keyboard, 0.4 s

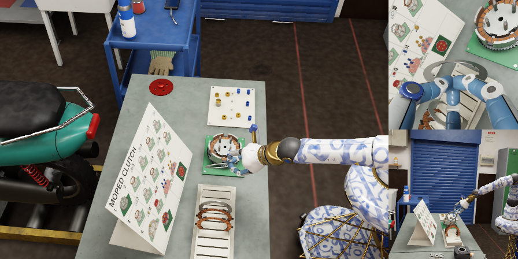R 109 1019 725, -58 72 37, 73 67 -15, 0, tips 0 -7 146, 6 3 146, -9 5 146. Base. Camera 1212, -1 76 65, 100 1 0

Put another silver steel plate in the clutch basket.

> d11 w37 i15 q5 j2
